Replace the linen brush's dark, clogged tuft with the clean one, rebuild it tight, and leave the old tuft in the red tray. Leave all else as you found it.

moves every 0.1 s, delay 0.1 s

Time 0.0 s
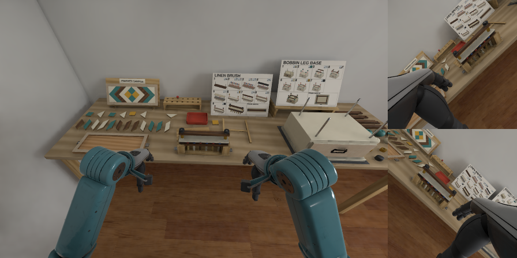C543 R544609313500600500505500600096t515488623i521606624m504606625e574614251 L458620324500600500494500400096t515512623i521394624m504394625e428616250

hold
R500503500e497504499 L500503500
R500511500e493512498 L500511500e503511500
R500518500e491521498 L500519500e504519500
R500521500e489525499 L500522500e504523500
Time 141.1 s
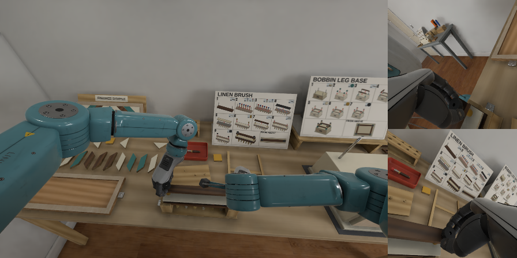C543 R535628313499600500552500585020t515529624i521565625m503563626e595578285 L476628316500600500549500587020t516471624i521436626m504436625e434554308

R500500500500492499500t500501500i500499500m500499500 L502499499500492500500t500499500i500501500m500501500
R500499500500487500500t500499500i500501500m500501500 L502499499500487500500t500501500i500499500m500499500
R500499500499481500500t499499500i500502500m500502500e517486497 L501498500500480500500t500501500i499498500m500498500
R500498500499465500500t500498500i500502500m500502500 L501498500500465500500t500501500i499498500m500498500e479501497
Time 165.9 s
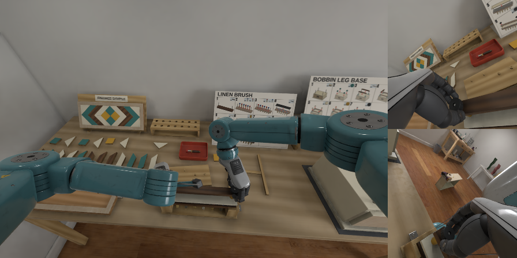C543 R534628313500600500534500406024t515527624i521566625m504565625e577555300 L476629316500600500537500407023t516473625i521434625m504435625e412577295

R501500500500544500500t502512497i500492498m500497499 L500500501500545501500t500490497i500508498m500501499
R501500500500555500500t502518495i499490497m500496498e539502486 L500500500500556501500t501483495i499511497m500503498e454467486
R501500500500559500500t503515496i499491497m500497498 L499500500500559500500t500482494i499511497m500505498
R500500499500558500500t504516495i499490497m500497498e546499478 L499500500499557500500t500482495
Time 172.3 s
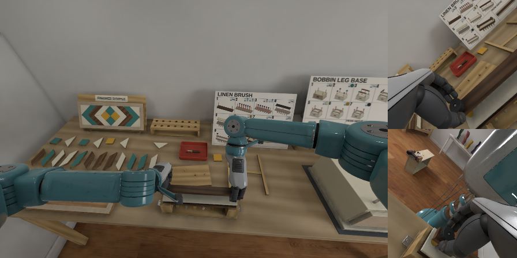C543 R534629313500600500489500401030t515524625i521570626m504570626e585558297 L476629316501600500493500400031t515476624i521431626m504430626e400579287

R500500500500502500500t500506500i500494500m500494500 L500500500500502500500t500495500i500506500m500506500
R500500500500506500500t500502500i500494500m500494500 L500500500500506500500t500495500i500506500m500506500
R500500499500511500500t500505499i500498499m500499499 L500500500500511501500t500497499i500501499m500501499
R500501500500520500500t501512497i500495498m500499499 L500500500500520501500t501491498i500505498m501501499e485485498
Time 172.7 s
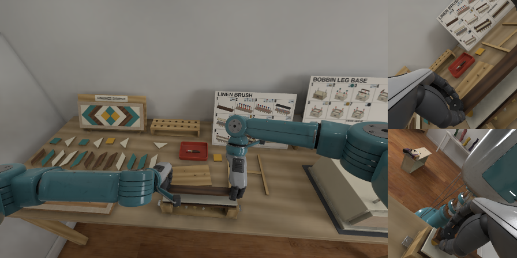C543 R534628313500600500483500401023t515526625i521565626m504564626e586558297 L476629316500600500487500401023t515474625i521435626m504436626e399578287

R500501500500536500500t502517495i500492497m500498498e529500487 L500501500500537500500t501484496i499510497m501503498
R500500499500549500500t502510497i500495498m500499499 L500500500499549500500t501483495i499511497m500504498
R500500499500551501500e541498476 L499500500499551500500t501482495i499512497m500505499
R500500499500549501500t503511497i499494498 L499500500499549500500i500513496m500505499
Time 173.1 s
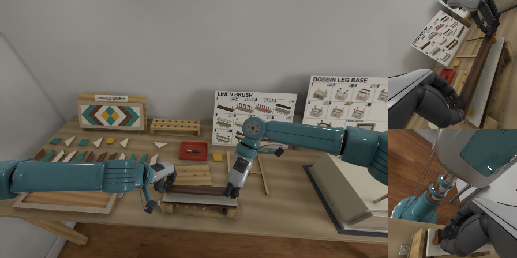C543 R535628313501600500433501426021t514528624i521565625m504563624e597558292 L476629315499600499436499423020t516471624i521436625m504437624e391569285

R500499499500544501500t504513497i499493499m500499500 L500500500500544499500e499466511
R500499499500538501500t504515496i499491498m500498499 L500500501500538499500
R499499500500535500500t504517495i499490497m500497499e520491484 L499500501500535500500
R499500500500533500500t505517495i499489497e515484489 L499500501500534500500
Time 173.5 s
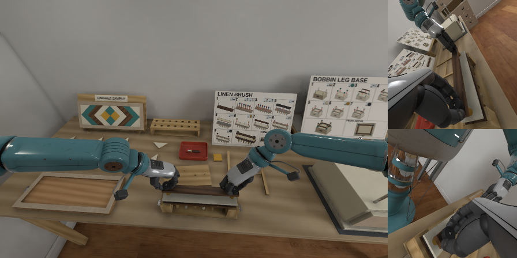C543 R535628313500600500402500478020t514529624i521565625m504563624e610557282 L476629316500600500403500474019t516472624i522436625m504438625e389555288

R500500499500532500500t505518495i500488496m501496499 L500500501499532500500
R500500500500530500500t505517496i500489497 L501499500499531500500
R500500499500530500500t505513497i499491498m500497500e506488495 L501499500499530500500
R500500498500530500500t505515496i499490497m500497499 L501499500500531500500t499482494
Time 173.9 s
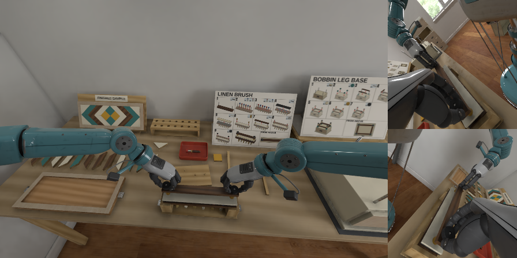C543 R535629313501600500403501524020t514529624i522565625m504563624e615551278 L476629316500600500402500520019t517472624i522436625m504438625e394554292

R499500498500532500500t505517495i499488496m500496498 L501499500500533500500
R499500499500534500500t505518495 L501499500500534500500e525503515
R500500500500536500500 L501499500500536500500
R500500500500544500500t507518494 L501499500500544501500
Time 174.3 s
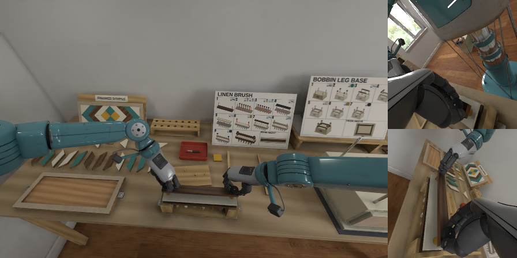C543 R535629313500600499429501570019t513529624i522564625m504563624e618558274 L476629316501600500427500568019t517471624i522436625m504438625e405558299

R500500500501554500500 L501499500500553501500t498483495e546501520
R500500500501559500500 L501499500500558501500
R500500500501559500500e460534523 L501499500500559501500e550496514
R499499500500559499500 L501499499500559501500
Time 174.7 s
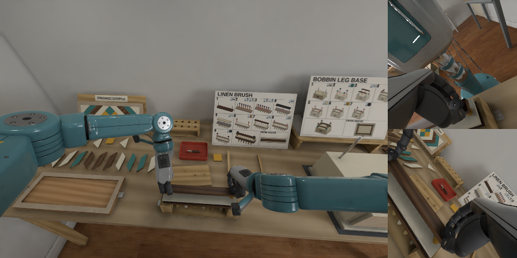C543 R535629313499600499491501600019t514530624i522565625m504563624e612569276 L476629316501600500488500599019t517471624i522436625m504438625e419558304

R500499500500555499500 L501498499501555501500
R500499499500536499500 L501498500501535501500t496483495e522494504
L501498500500514501500
Rt508517495i498487496m500495498 L501499500
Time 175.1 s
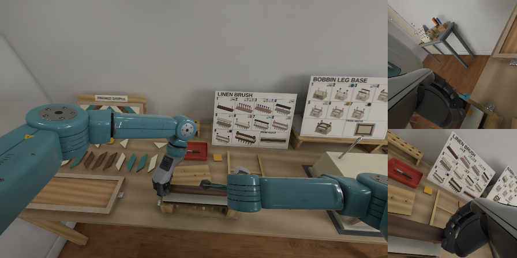C543 R535629313499600500551500586019t513530624i522565625m504564624e595581283 L476629316501600500548500588019t518471624i522436625m504438625e433556307

R500500500500501499500
Lt494483495m501504498
R500499500500500499500t506513497i499490498m500496499 Lt495487496i499509497m501503498
R500499499500496500500t502504499i500497499m500499499 L500499499501497500500t498496499i500503499m500501499
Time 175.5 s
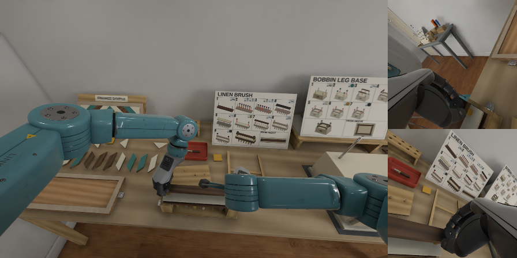C543 R535629313500600500552500586019t514530624i521565625m504563624e594581283 L476629316500600499549500587019t518471624i522436625m504438625e434556308

R500499499500492500500t500499500i500501500m500501500 L500499499500492500500t501500500i500499500m499500500
R500499500499488500500m500502500e511490500 L500498500500487500500t500501500i500499500m500499500
R500498500499481500500t500499500i500501500m500502500 L500498500500481500500t500502500i500499500m500498500
R500499500500465500500t500498500i500502500m500502500 L500498500500465500500t500502500i500498500m500498500e479502497
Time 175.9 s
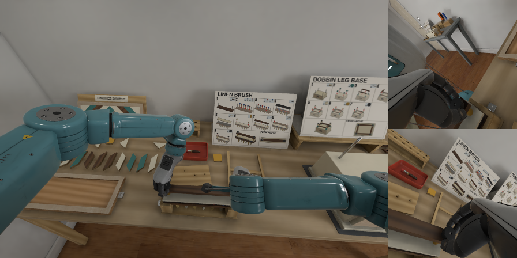C543 R535628313500600500539500592023t514528624i521567626m503565625e597579283 L476628316500600500535500594023t518473625i522434626m504437625e432556307

R500500500500450500500t500497500i500503500m500503500 L500500500500450500500t500504500i500497500m500496500
R501501500500442500500i500502500e543466477 L500501500500442500500m500497500e456503488
R501500500500445501500 L499502500500445500500t499501500m500496500
R501499500500465501500t501499500 L499501500500465499500t498500500i499499500
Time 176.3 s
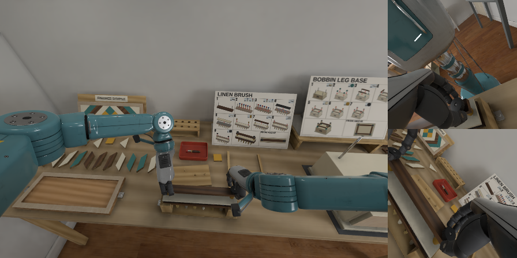C543 R535629313501600500468500595029t514525624i521569626m503568625e611568277 L476629316499600500465500594030t518477625i522431626m504433625e419558305

R500500500500487501500m501501501 L500500500500486499500
Rt501499500 L500500500t498500500
hold
Rt501503500i500496500m500497500 Lt499496500i500504500m500502501
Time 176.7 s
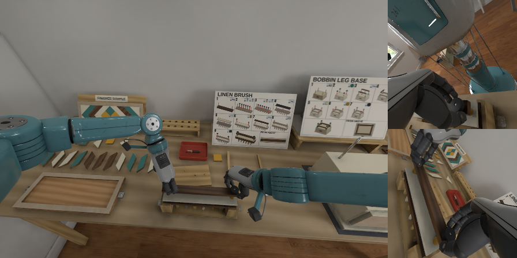C543 R534629313500600500449500586030t515524624i521569626m504570626e616563274 L476629316500600500446500584031t516477625i521430626m504431625e411558302

R500500500500502500500t501505500i500494500m500494500 L500500500500502500500t499494500i500506500m500504501
R501500500500504500500i500494500 L500500500500505500500i500506500m500505500
R500500500500509500500t500499500i500498500m500498500 L500500500500510500500t500499500i500503500
R500500500500516500500t501506499i500495499m500499499 L500500500500516500500t500493498i500505498m501502499
